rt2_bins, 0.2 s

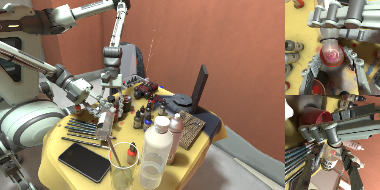R 568 144 74, 87 26 -42, 37 22 90, 49. L 532 191 34, 29 -30 -91, -71 -71 0, 62. Camera 933 -146 461, -50 68 -53, 76 64 10

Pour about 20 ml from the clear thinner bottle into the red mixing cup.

0 129 128 128 143 138 128 168 128 128 128 128 128 128 132
